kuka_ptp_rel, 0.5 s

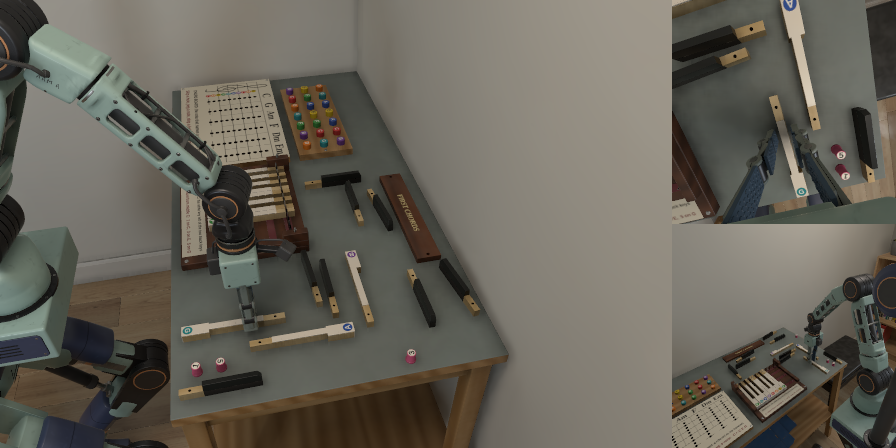R joints 11 22 -3 118 2 40 -15, 435 -98 34, 0 0 -100, -1 -100 0, 24. Torso joints 222. Base. Camera 458 -790 839, 15 74 -66, 98 -21 -1

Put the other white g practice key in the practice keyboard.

PTP_REL {A1 0.01, A2 0.06, A3 0.00, A4 -0.02, A5 0.01, A6 0.01, A7 -0.02}
GRIP(0.9)
